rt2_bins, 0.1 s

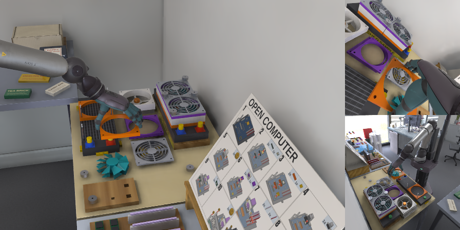R 553 51 107, 1 -9 -100, 98 -20 3, 96, tips 15 -19 119, 21 113 120, 4 112 122, -12 112 120, -28 105 102. Base. Camera 246 -1001 848, 36 76 -54, 91 -41 2

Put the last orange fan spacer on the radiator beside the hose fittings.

0 122 145 131 127 128 128 0 128 128 128 128 128 128 128 128 128 128 128 128 128 128 128 128 128 128
